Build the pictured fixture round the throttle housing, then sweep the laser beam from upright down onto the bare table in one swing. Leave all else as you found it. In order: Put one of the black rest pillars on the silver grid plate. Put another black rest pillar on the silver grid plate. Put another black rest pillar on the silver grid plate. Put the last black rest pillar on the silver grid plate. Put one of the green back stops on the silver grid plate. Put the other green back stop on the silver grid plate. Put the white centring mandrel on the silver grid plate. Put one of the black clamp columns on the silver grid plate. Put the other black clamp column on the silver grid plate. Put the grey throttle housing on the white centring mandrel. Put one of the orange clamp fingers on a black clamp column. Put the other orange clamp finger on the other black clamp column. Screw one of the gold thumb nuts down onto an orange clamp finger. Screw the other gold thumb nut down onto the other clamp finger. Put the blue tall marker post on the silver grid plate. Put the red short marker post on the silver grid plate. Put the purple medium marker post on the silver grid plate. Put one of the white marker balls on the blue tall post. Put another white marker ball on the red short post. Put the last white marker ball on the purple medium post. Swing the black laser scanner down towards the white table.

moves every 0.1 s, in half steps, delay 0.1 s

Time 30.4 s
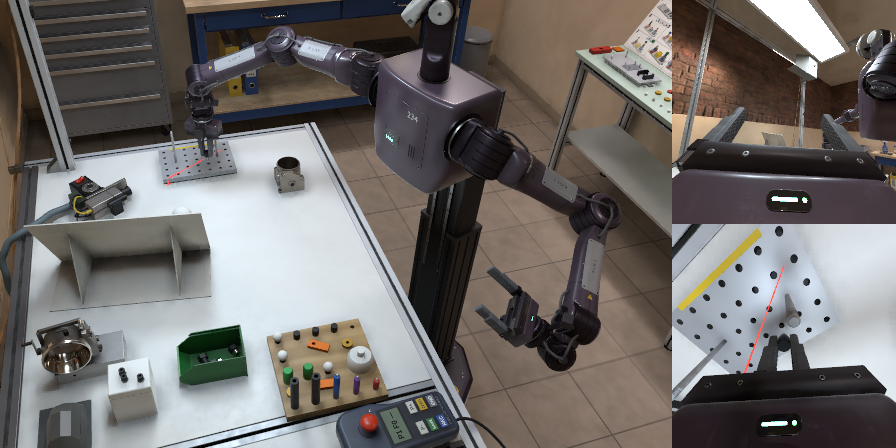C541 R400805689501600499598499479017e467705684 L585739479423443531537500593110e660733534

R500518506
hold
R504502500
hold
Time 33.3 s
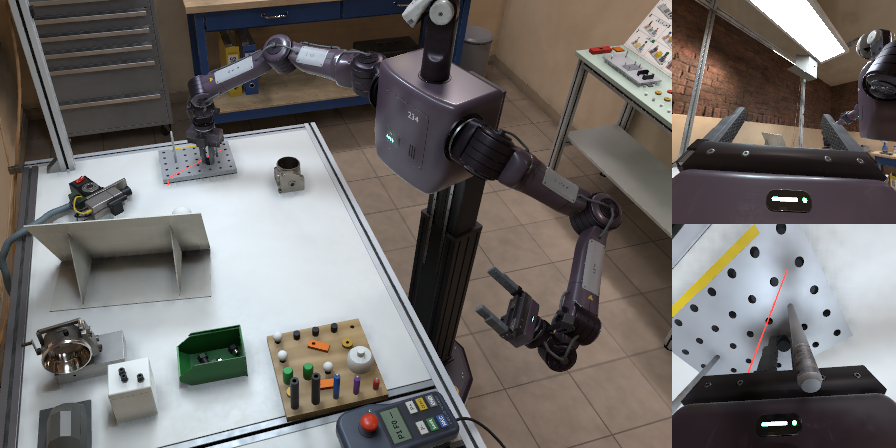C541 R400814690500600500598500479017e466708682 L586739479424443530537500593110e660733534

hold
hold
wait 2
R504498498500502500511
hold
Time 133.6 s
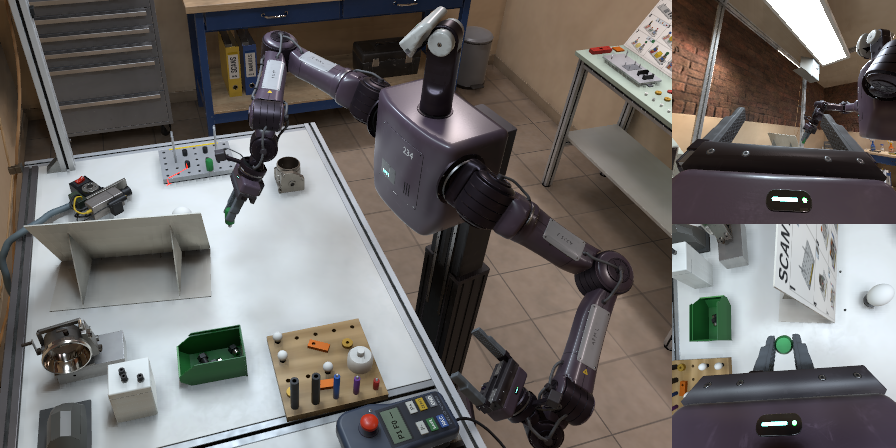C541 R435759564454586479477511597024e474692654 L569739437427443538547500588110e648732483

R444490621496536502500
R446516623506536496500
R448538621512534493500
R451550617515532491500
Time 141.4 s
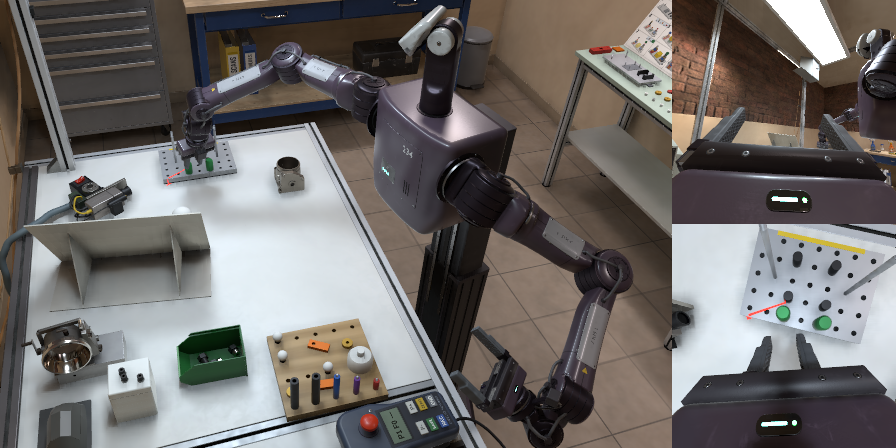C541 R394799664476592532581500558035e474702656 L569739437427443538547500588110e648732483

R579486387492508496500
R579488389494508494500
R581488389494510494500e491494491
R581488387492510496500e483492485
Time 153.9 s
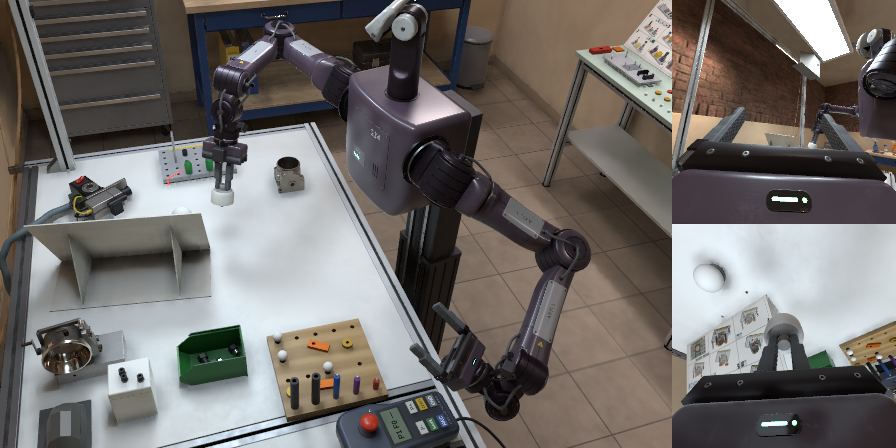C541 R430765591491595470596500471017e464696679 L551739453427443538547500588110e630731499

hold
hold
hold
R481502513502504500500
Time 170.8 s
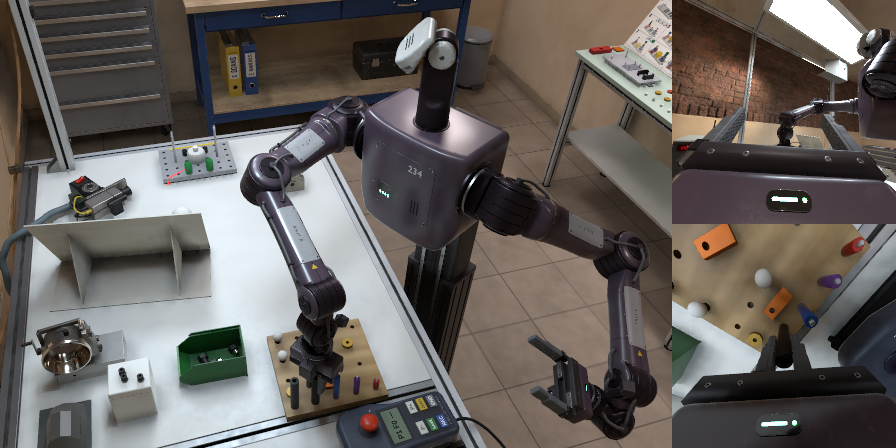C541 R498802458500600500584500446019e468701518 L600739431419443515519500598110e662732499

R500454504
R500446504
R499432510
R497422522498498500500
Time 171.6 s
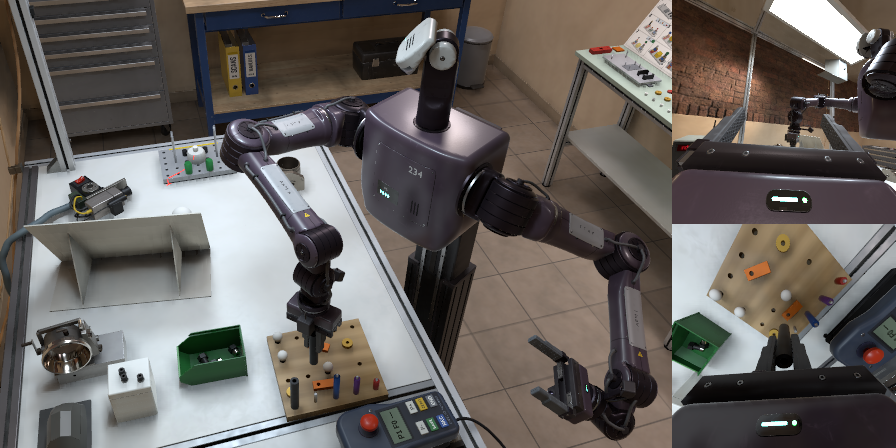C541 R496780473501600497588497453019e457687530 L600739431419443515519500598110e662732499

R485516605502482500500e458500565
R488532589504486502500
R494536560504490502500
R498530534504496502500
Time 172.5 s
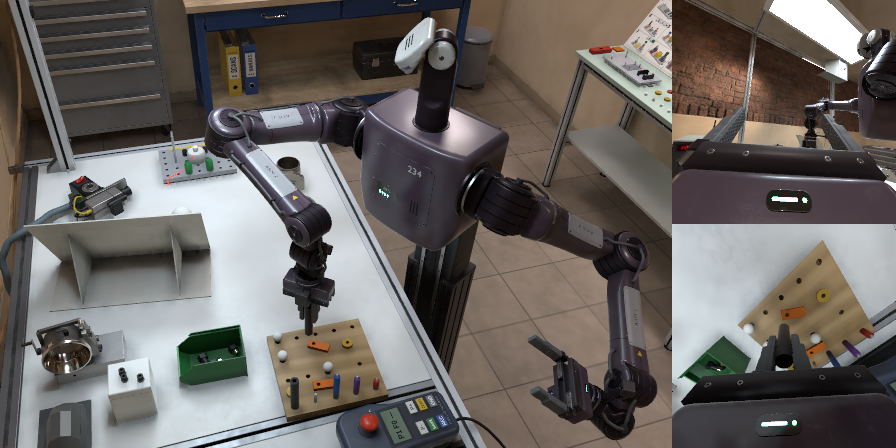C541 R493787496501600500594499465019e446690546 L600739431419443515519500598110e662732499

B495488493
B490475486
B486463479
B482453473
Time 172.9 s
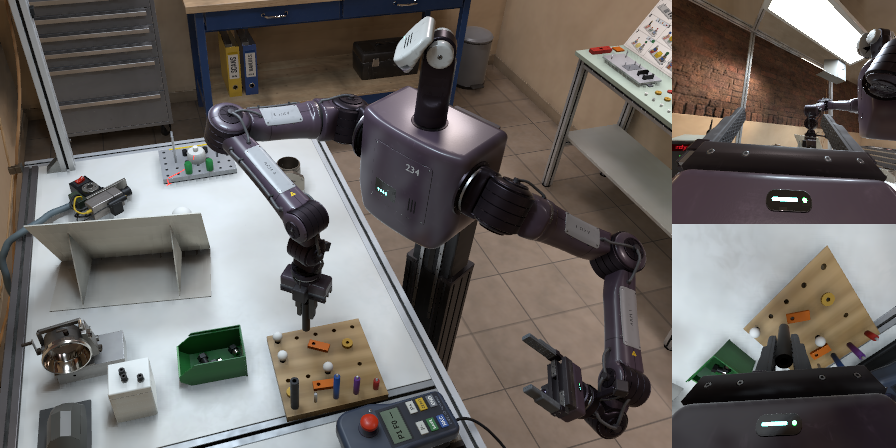C541 R488787504500600500593500462019e441690561 L594740436420443517521499598110e656732506

B478446470
B477444468
B478446469
B480450471
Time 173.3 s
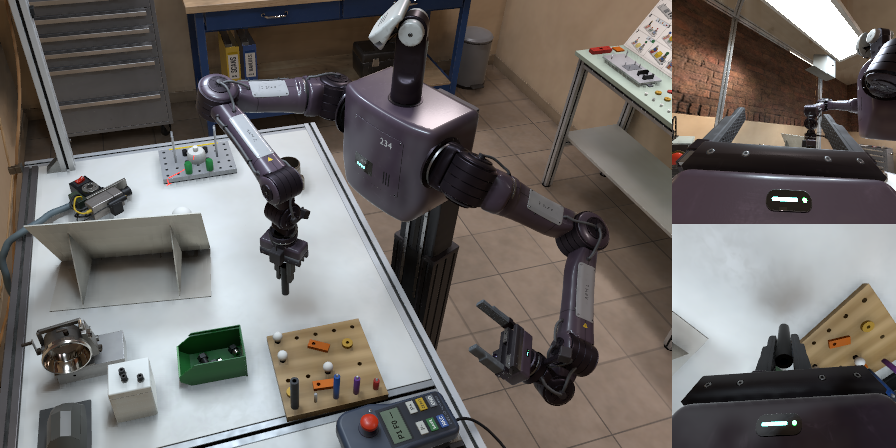C541 R473787537501600499589499454019e432690596 L571738460421443525530500595110e640732520

B482457475
B486467480
B492479487
B497491495
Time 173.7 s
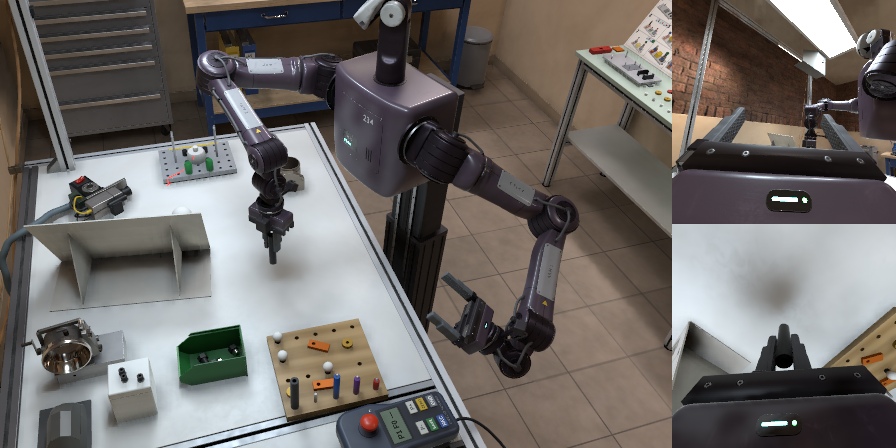C541 R465787561501600499585499448019e429690619 L558739477423443531537500593110e632732530

hold
hold
hold
hold
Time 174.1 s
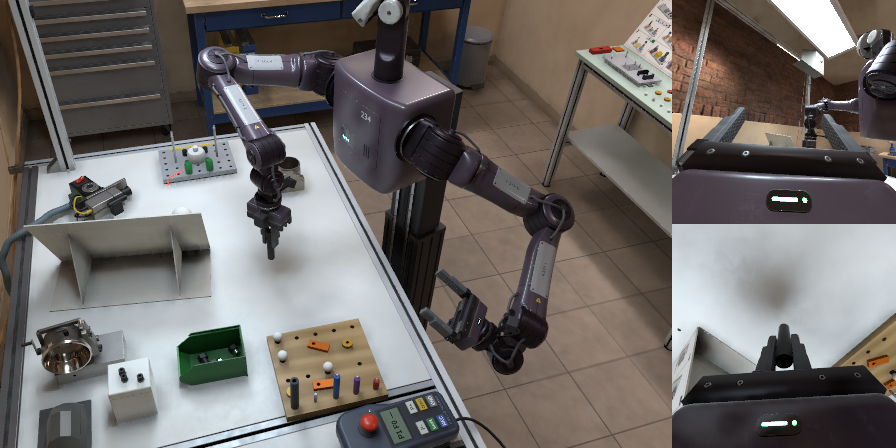C541 R465787560500600500585500447019e429690619 L557739475424443530537499593110e632732531

hold
hold
hold
hold
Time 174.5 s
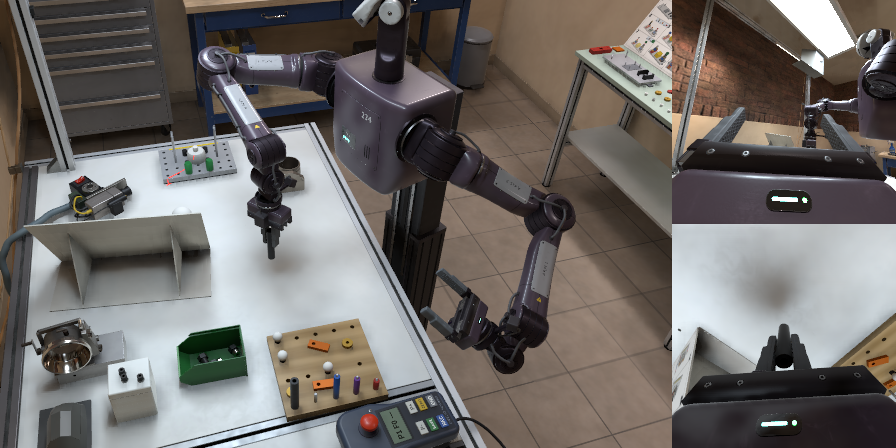C541 R464787562500600499585499447019e429690620 L557739477424443531537500593110e632732531

hold
R492480505496498500500
R477456513492496500500
R461430520486492497500
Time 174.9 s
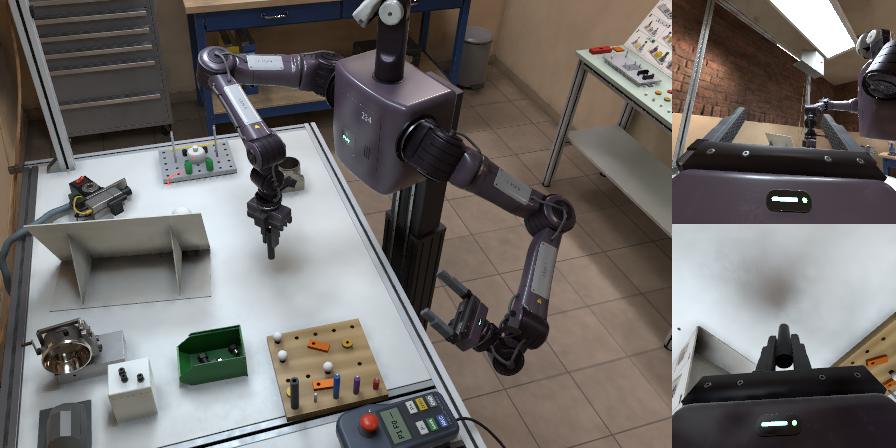C541 R464786561500600499585499448019e428689621 L557739476424443531537500593110e632732531

R448408525482490495500
R440396526480488497500e507462617
R434396530478486499500e516474623
R422408537474484502500e528492630
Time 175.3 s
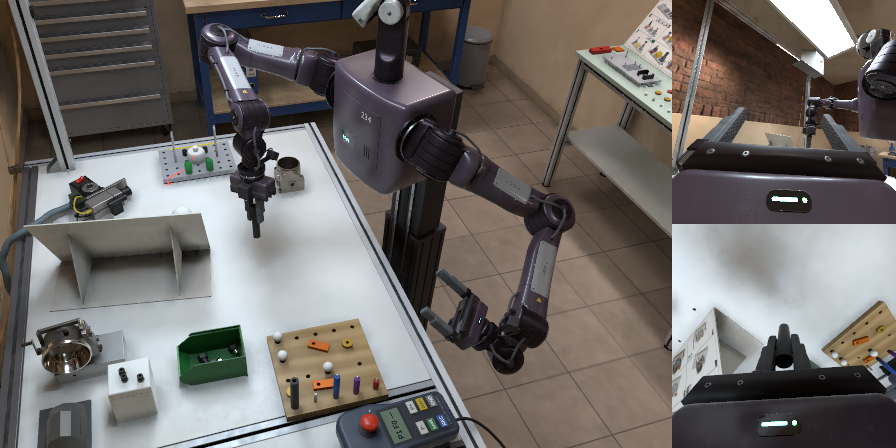C541 R451764566504599484589489456019e429681651 L557739477424443531537500593110e632732531

R411424547471484508500
R402450562473484514500
R397472574479484521500
R397490582484486527500
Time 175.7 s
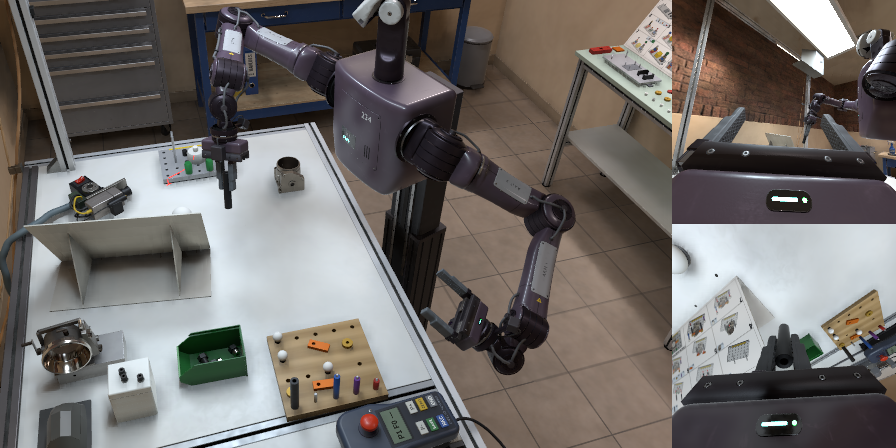C541 R434751575501594466594488469019e435685673 L557739476424443531537500593110e632732531

R398498586490486531500
R402504590496486530500
R406504594500486530500
R412504601506488528500
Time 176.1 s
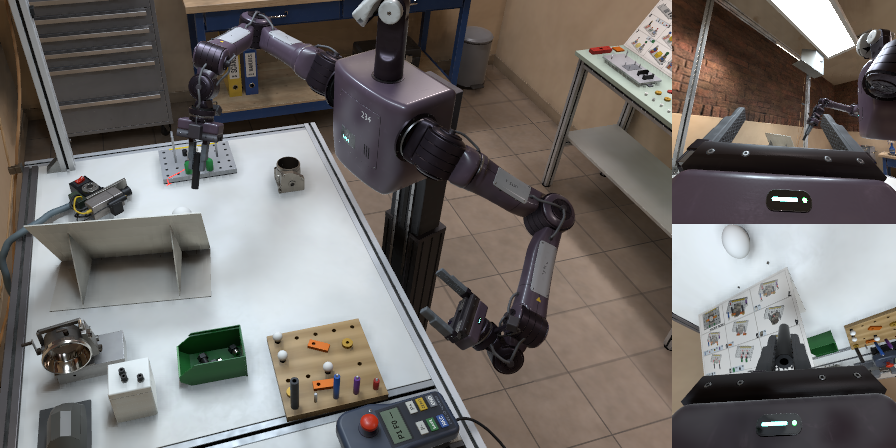C541 R409750596485589457598508481019e450697694 L557739477424443531537500593110e631732531

R419506609512488527500
R425506614518488525500
R433506618523490523500
R438506620525490520500e527520518 Le502500500
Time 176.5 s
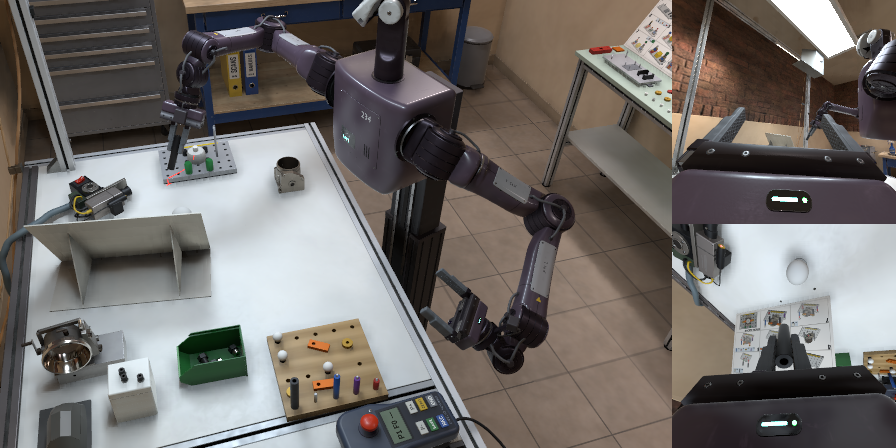C541 R393751617473588462596526491019e457702700 L557739477424443531537500593110e631732531

R444504623525490518500e523520513
R450504625525490516500e523516513
R456506629527490514500
R462506630529488512500
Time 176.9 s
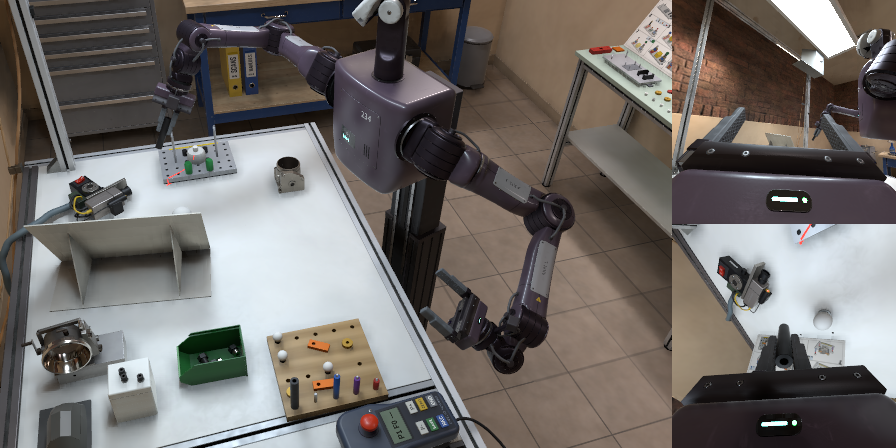C541 R380753644463590476592539504019e462706703 L557739477424443531537500593110e631732531

R468504632530488508500e517490511
R474506633530490504500e511478509
R480508625528490498500e502484502
R489510587520492493500
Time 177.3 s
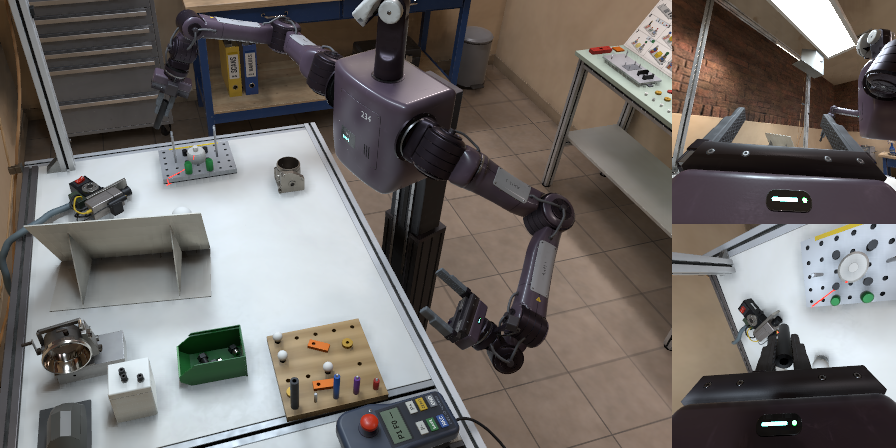C541 R372755673460591491589541520019e467704706 L557739477424443531537500593110e631732531

R495510546511496487500
R498510526507498484500e469478484 Le500498500
R501510518505498484500e473472484 Le502498500
R503510514503498488500e479480485
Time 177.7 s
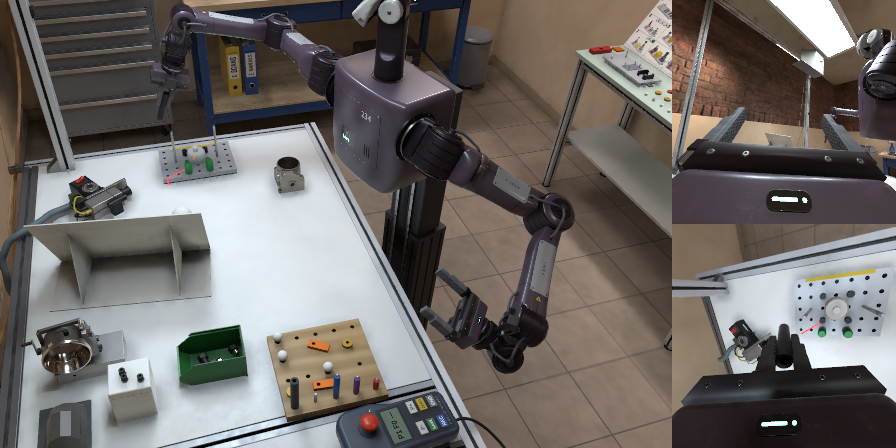C541 R370758688469595500591530528019e461700703 L557739477424443531537500593110e631732531

R503504508502498492500e487488491 Le500498498
hold
R504500500
hold
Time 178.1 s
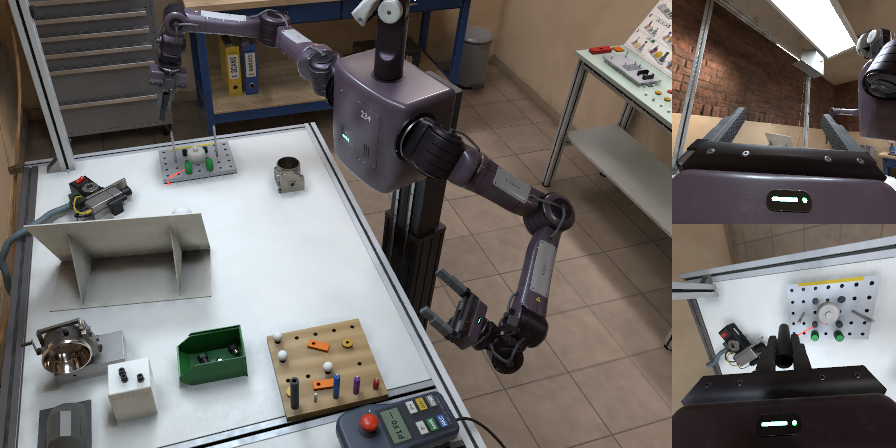C541 R370759689474597501592524530019e459698701 L557739477424443531537500593110e631732531

hold
hold
R504498498
hold
R504496498
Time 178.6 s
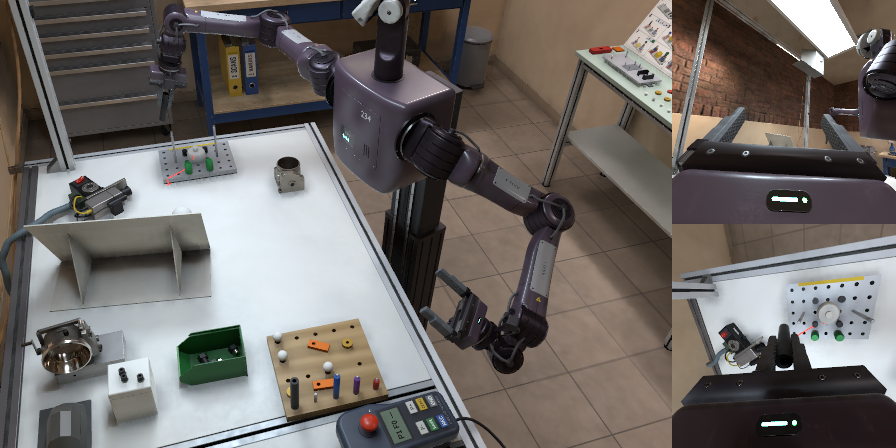C541 R370759689474597501592524530019e459698701 L557739477424443531537500593110e631732531

hold
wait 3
R504498500
Re504488502 Le500502500
hold
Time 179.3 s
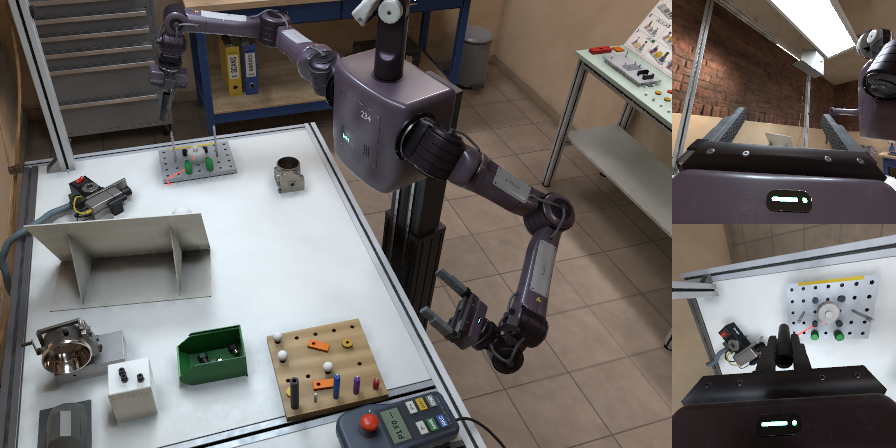C541 R370759689474597501592525530019e459698701 L557739477424443531537500593110e631732531

Re502488498
Re504486500
Re502480498
hold
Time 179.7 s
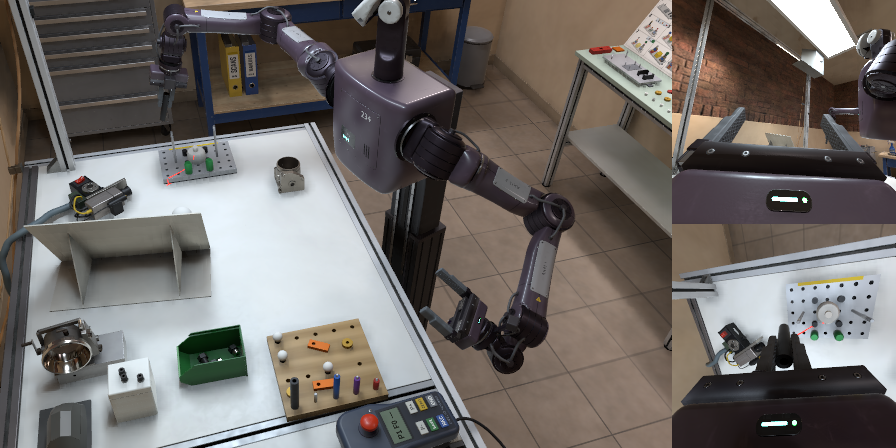C541 R370759689474597501592524530019e460694702 L557739477424443531537500593110e631732531

Re500484498
Re502476498
Re504474498
Re502474496
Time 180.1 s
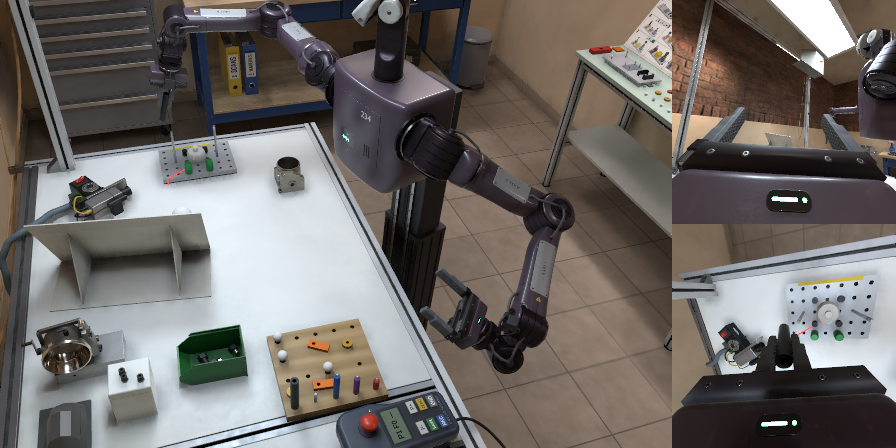C541 R370759689474597501592524530019e460689701 L557739477424443531537500593110e631732531

Re504472496
Re502468494
Re502464492
Re501462488
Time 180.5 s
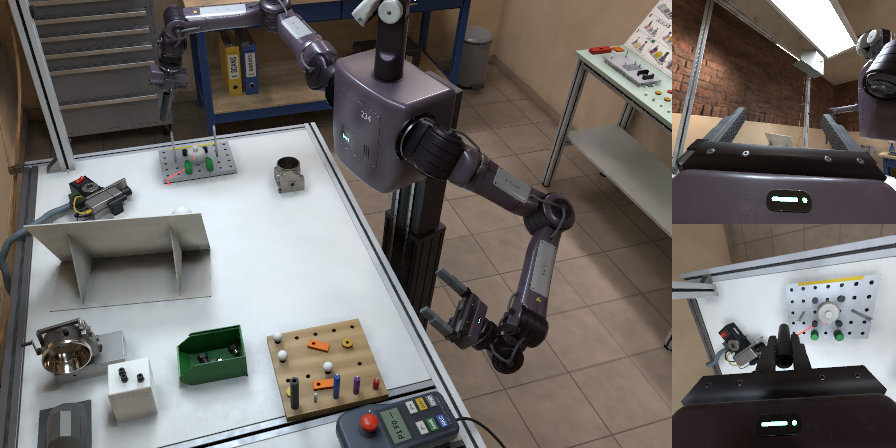C541 R371759689474597501592524530019e461682700 L557739477424443531537500593110e631732531

Re501460486
Re501458484
Re499458482
Re499460480
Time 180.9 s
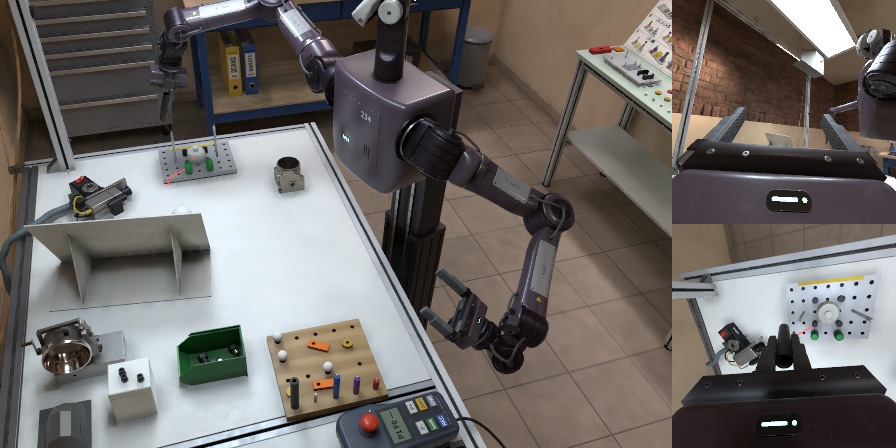C541 R370759689474597501592524530019e461676697 L557739477424443531537500593110e631732531

Re497462478
R502498502502500504500e501470484
R500496502505502510500e510482497
R500506504505502512500
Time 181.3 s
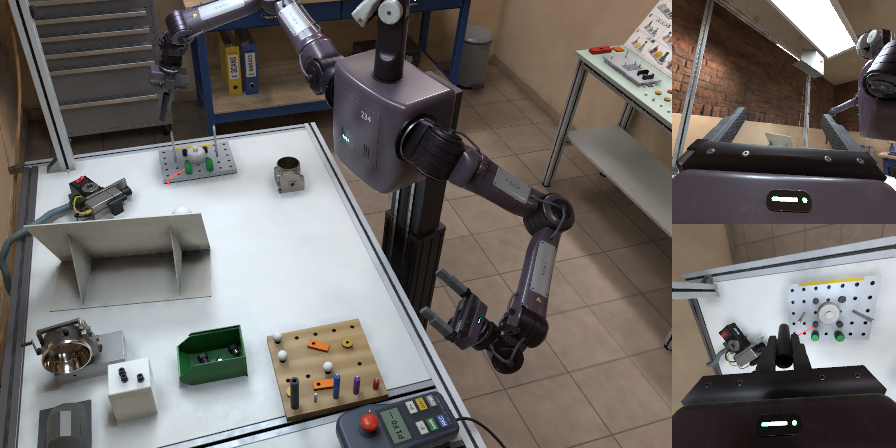C541 R370759689471596503592527530019e462667693 L557739477424443531537500593110e631732531

R502520506503500508500
R501530508500498496500
R506530506495498478500
R508526502494500468500e440514462
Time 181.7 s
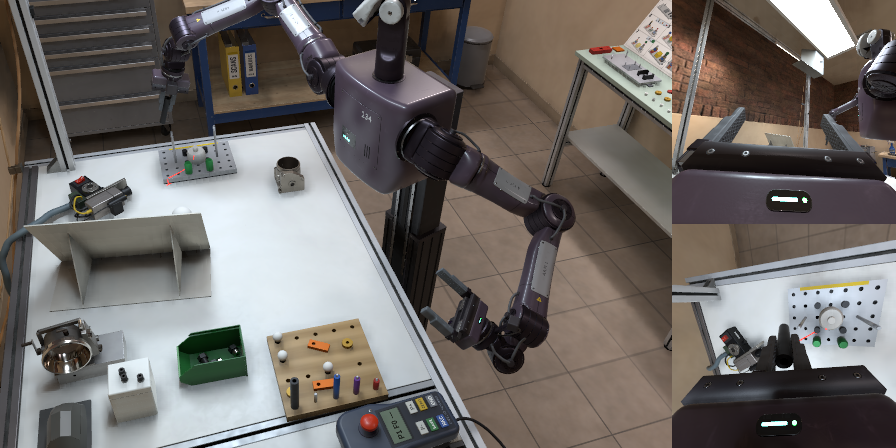C541 R370764690472596503592526531019e461669694 L557739477424443531537500593110e631732531

R510520501496500466500
R510512499498500470500
R510508499497500478500
R510504501499500488500
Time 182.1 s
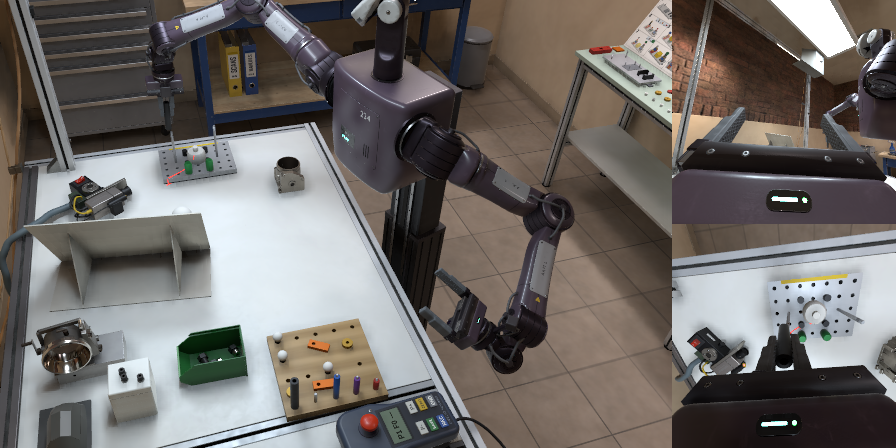C541 R372769690498600500595502530019e446672682 L557739477424443531537500593110e631732531

hold
R504498500500500498500
R504498500
hold
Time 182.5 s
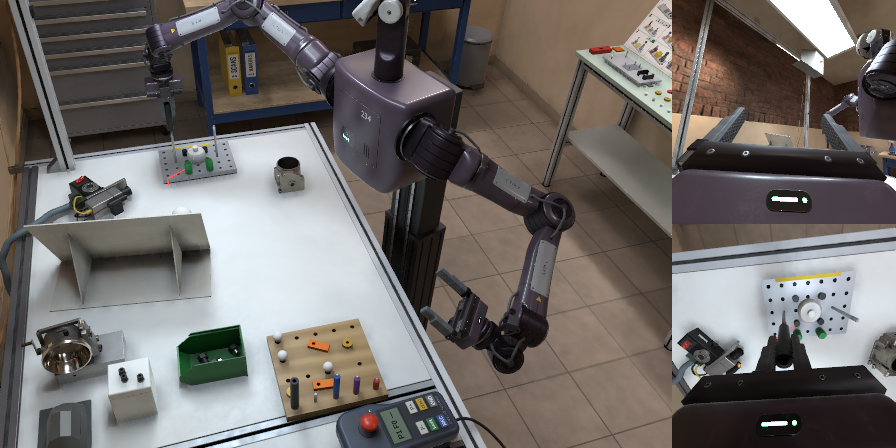C541 R372769690500600500595500530019e445672680 L557739477424443531537500593110e632732531

hold
hold
hold
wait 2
R502498500
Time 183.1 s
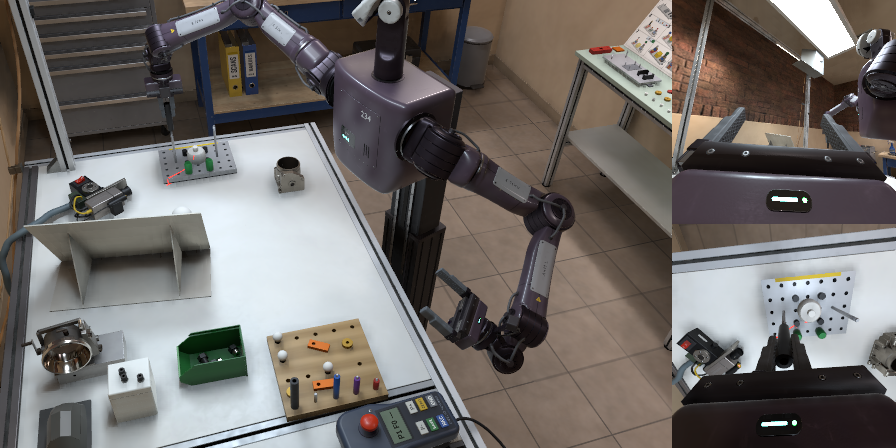C541 R372769690500600500595500530019e445672680 L557739477424443531537500593110e631732531

R500500502
R500502502
R502506500
R504508500
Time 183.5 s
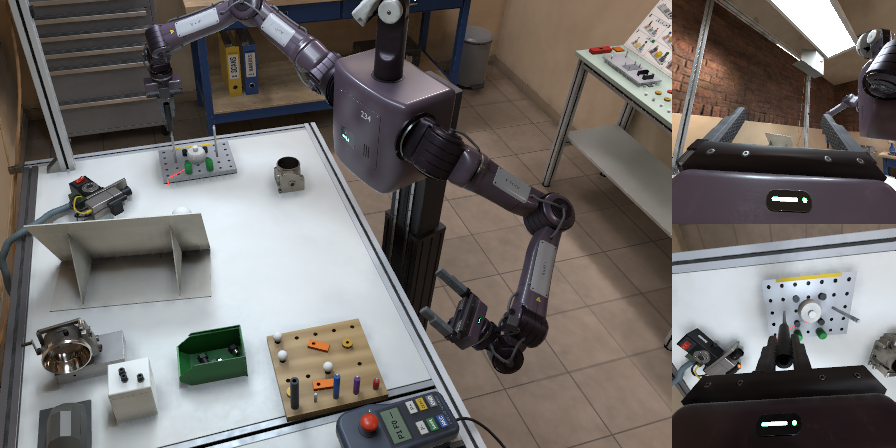C541 R372770690500600500595500530019e444673680 L557739477424443531537500593110e631732531

R504508500
R504508500
R502508500
R502508500
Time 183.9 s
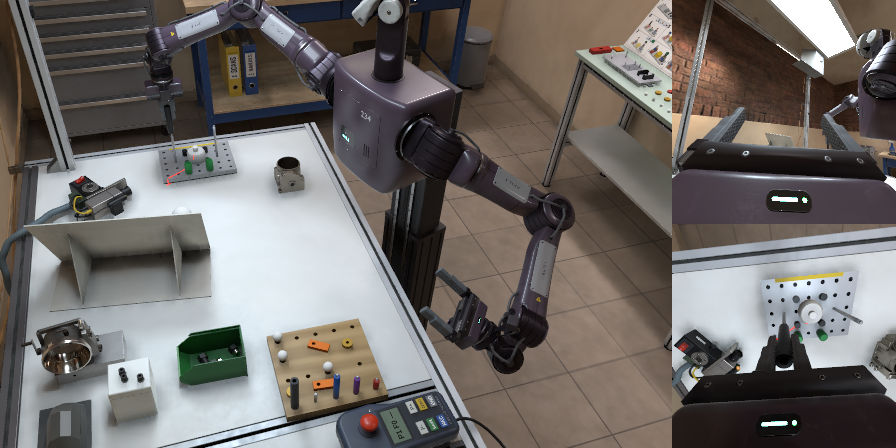C541 R372772690500600500595500530019e444674680 L557739477424443531537500593110e631732531

R502506500
R502506500
R504506500
R504504500
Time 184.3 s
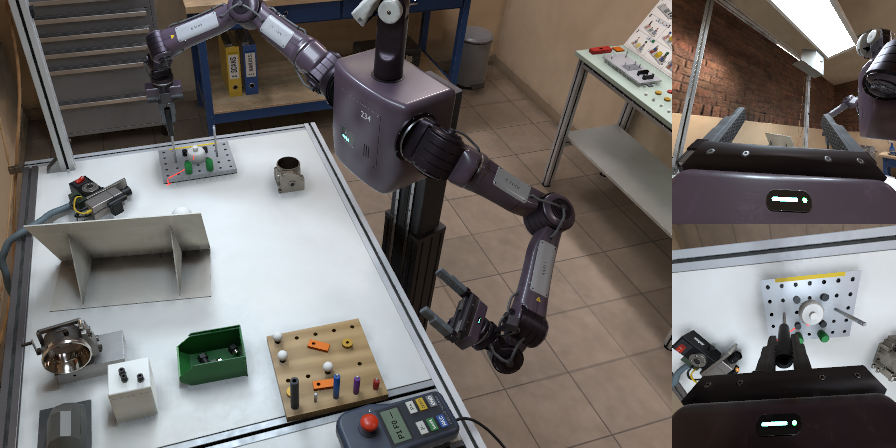C541 R372774690500600500595500530019e443675680 L557739477424443531537500593110e631732531

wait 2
R502498500
hold
R502506500
R502522500
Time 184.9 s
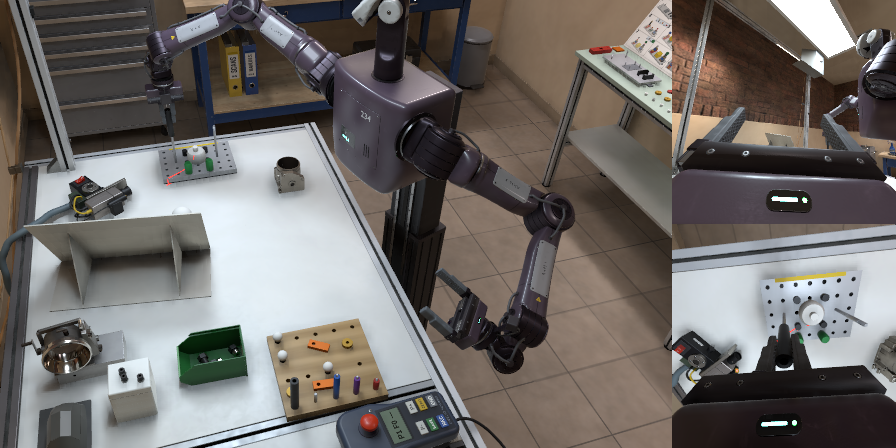C541 R372775690500600500595500530019e443676680 L557739477424443531537500593110e631732531

R504536500
R504542502
R502544500
R502544500
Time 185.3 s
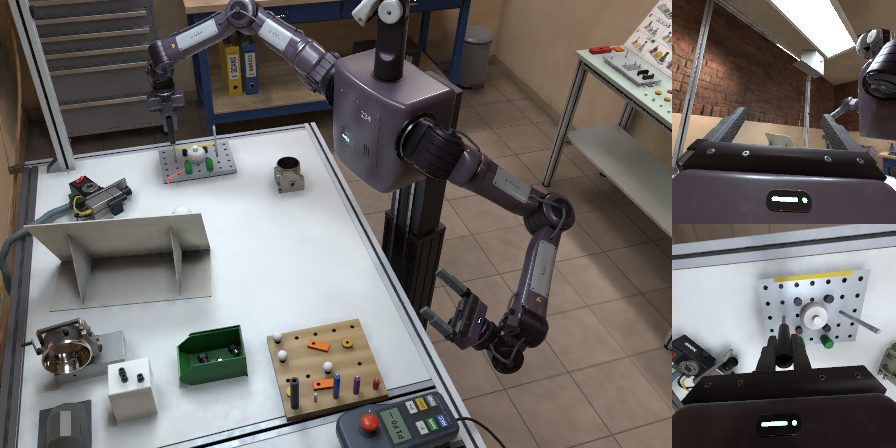C541 R372783690500600500595500530019e442679680 L557739477424443531537500593110e631732531

R502544500
R502544500
R502544500
R502544500
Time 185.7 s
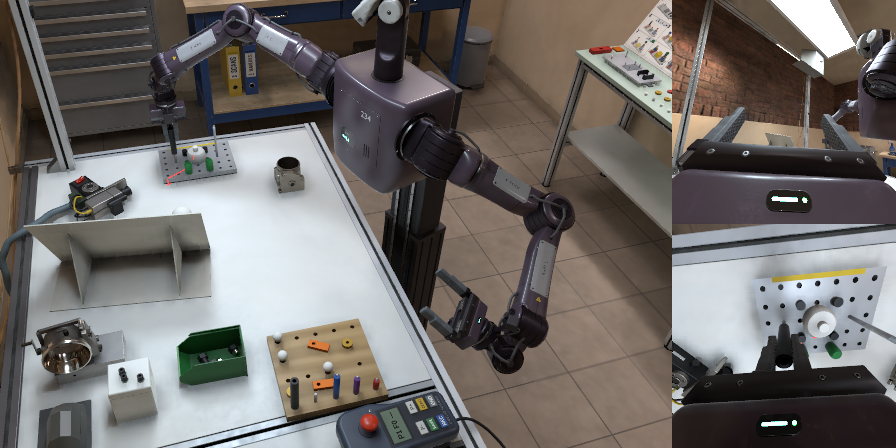C541 R372794690500600500595500530019e439684679 L557739477424443531537500593110e631732531

R502536500
R502522500
R502512500
R502508500
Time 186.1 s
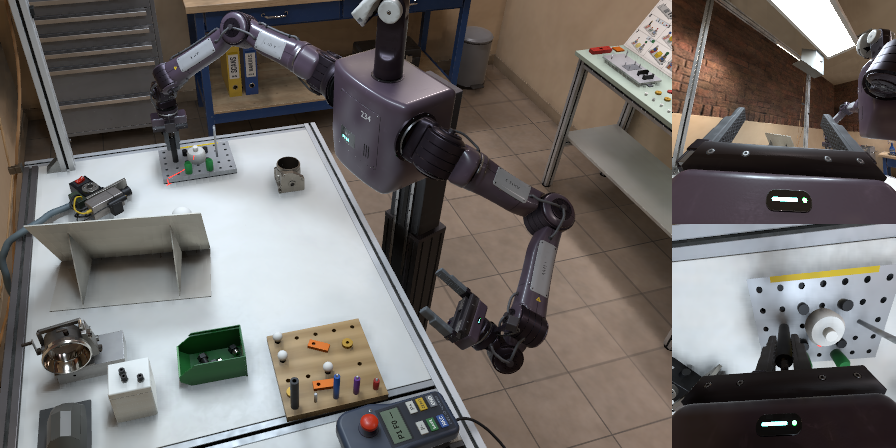C541 R372801690500600500595500530019e437689678 L557739477424443531537500593110e631732531

R502506500
hold
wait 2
R502500500
hold
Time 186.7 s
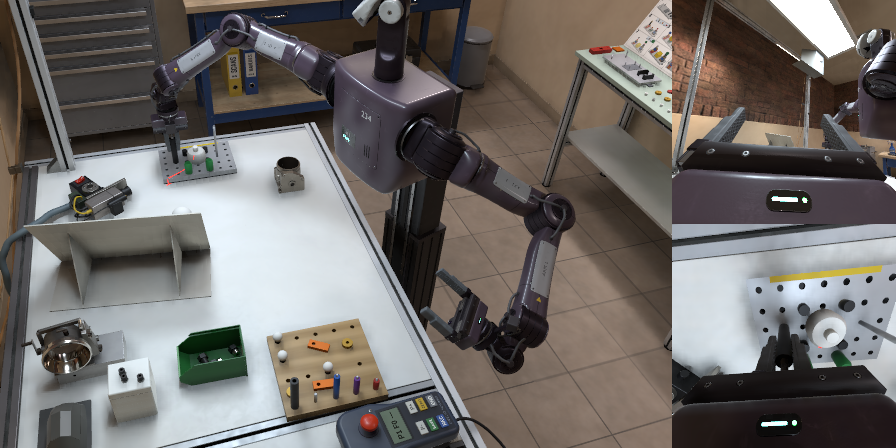C541 R372802690500600500595500530019e437690677 L557739477424443531537500593110e631732531

hold
hold
R502500502500500500511
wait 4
R502498500
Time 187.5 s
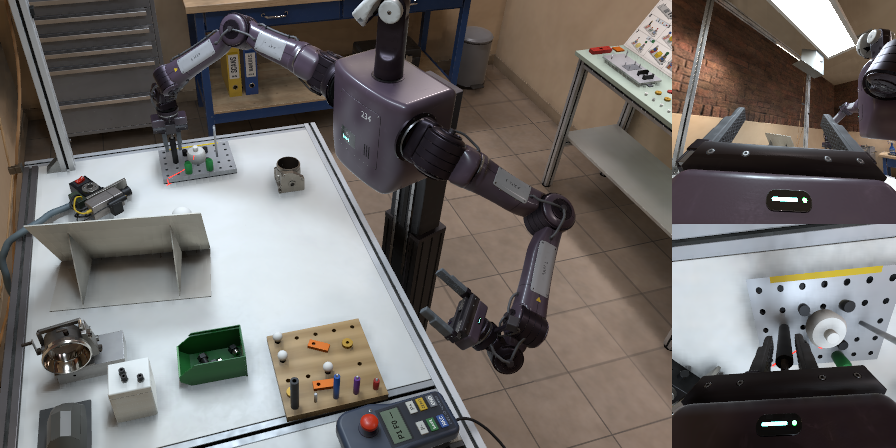C541 R372802690500600500595500530030e437690678 L557739477424443531537500593110e631732531

hold
hold
hold
R502482500
R502466500
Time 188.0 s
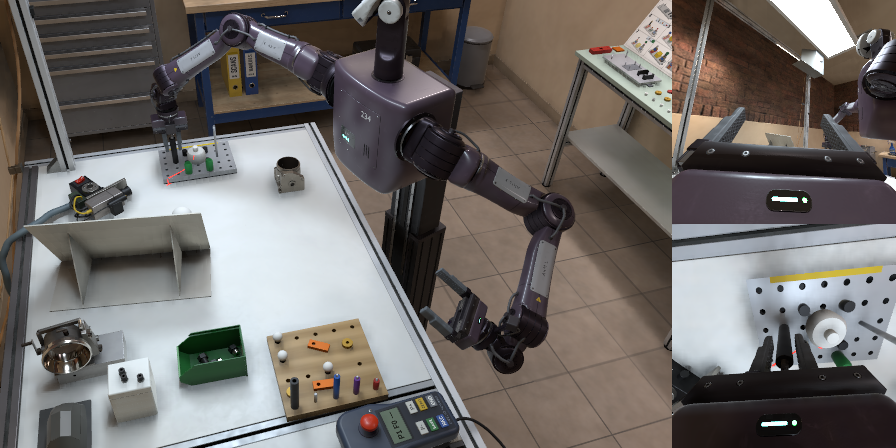C541 R372802690500600500595500530030e437690678 L557739477424443531537500593110e631732531

R504454500
R504448500
R502440500498500502500
R502436500500502504500
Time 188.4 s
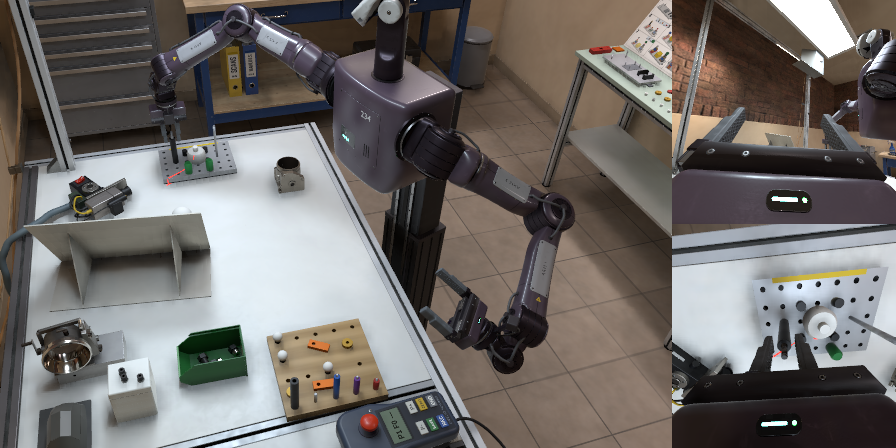C541 R372790690499600500595501530030e440683680 L557739477424443531537500593110e631732531

R500438500501504512500
R498444500501506520500e544468539
R498454502501506520500e544472535
R498464502501506516500e536486530
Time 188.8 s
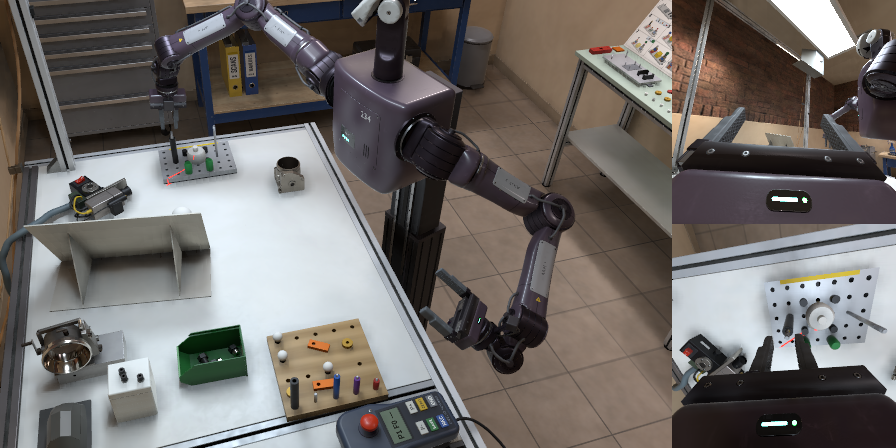C541 R371778691487599501596512526030e449676688 L557739477424443531537500593110e631732531

R500480500499504512500
R500492500
hold
hold
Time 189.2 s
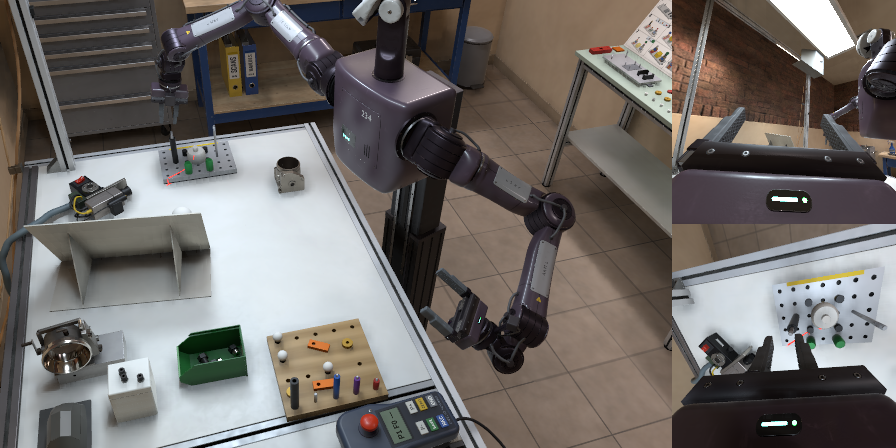C541 R371775691482598501595517524030e453676691 L557739477424443531537500593110e631731530

hold
B501503503
B505512512
B510526527
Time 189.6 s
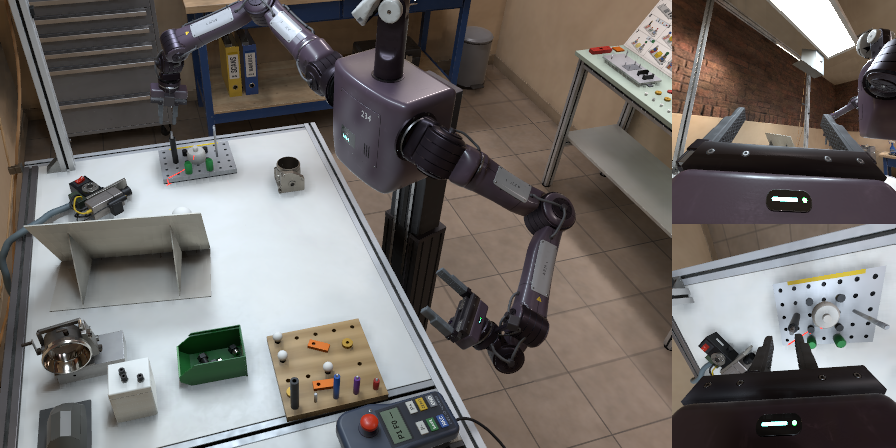C541 R370776687482598500595517526030e452676688 L559738476423443530536500593110e633731529

R505494488 B514539540
B517548550
B519553554
B519554555
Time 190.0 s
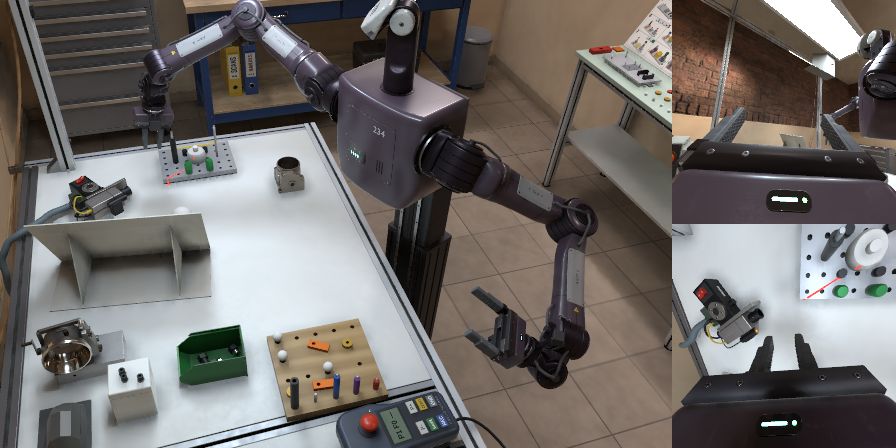C541 R366775646482598498591517537030e448675664 L580739460420443520524500597110e644731524

B517550551
B514542543
B511530532
B506516518
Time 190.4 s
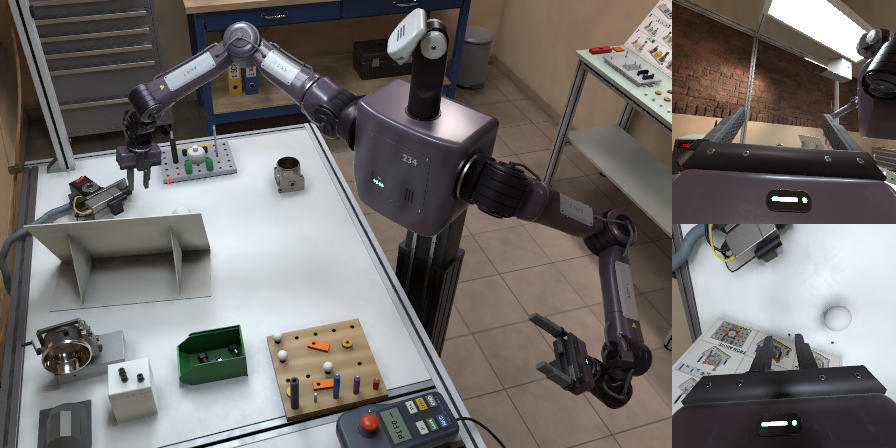C541 R369775595482598496584517551030e447676621 L609739444418443507509499600110e664731518

hold
hold
hold
hold
